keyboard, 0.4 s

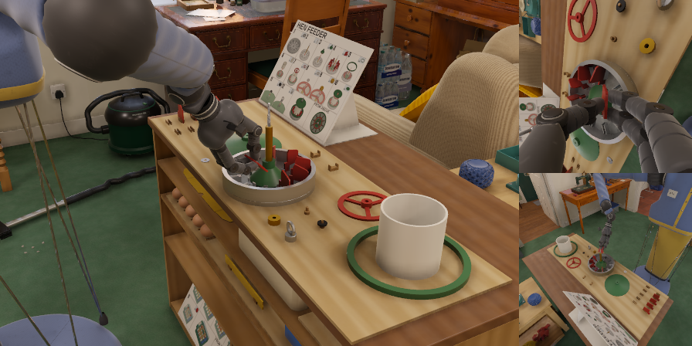R -25 577 1201, 46 79 40, -61 61 -50, 0, tips 0 -12 177, 15 10 178, -15 9 178. Base. Camera 706, 0 46 89, 100 1 0

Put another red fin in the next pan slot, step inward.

> d9 r1 w7 k6 e12 j10
